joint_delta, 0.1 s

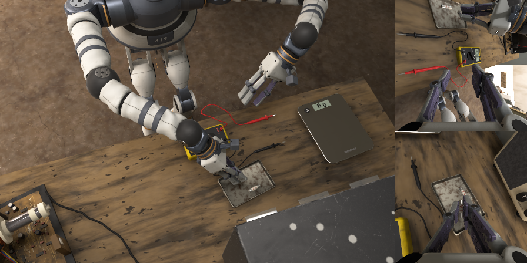R joints 118 4 80 51 -73 -47 149, 626 83 59, 39 51 -76, 91 -33 24, 9. L joints 110 69 110 109 -64 -71 -141, 432 192 133, 23 -63 -74, -11 -77 63, 47. Torso joints 385. Camera 944 -151 1085, -43 15 -89, 30 95 1

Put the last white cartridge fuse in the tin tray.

R486498512495482500499491 L501500501500500499501500
